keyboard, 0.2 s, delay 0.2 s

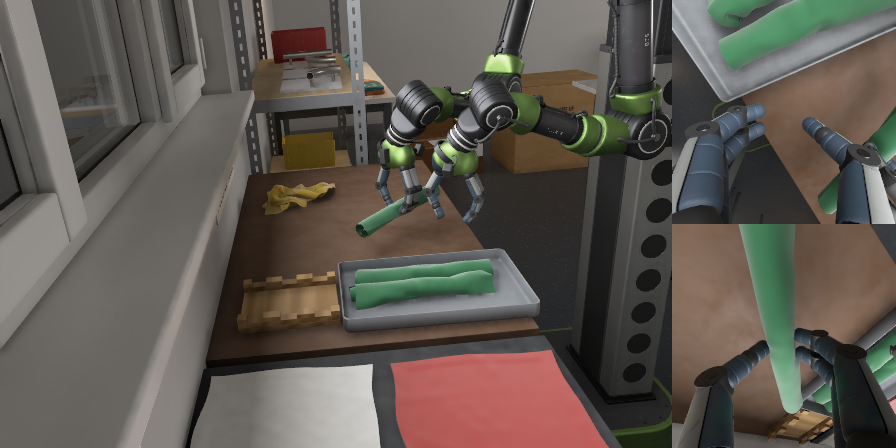R 106 487 1236, 1 99 -14, 70 -11 -71, 25, tips 0 -24 146, 12 18 148, -12 19 148. L 210 468 1121, -1 100 -1, -90 0 43, 40, tips 0 29 145, 12 -28 146, -12 -28 147. Base. Camera 1370, -3 39 92, 100 7 0

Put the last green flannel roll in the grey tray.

R> x15 B 0 4 0.0
